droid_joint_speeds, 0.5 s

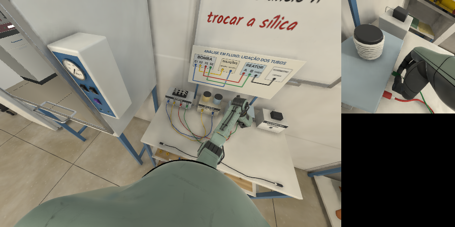R joints 19 38 71 -24 -90 75, 722 -290 33, 22 14 -97, -6 -99 -15, 0, tips 22 42 128, 25 67 131, 8 54 75, -14 53 67. Torso joints 583. Base. Camera 101 25 756, 58 21 -79, 34 -94 0

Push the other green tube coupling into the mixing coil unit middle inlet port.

[0.00, 0.02, -0.03, 0.00, 0.02, -0.01, 1.00, 0.003, 0.021, -0.015, 0.004, -0.018, -0.016, 0.000, 0.000, 0.000, 0.000, -0.002, 0.002, 0.000, -0.001, 0.000, -0.001]
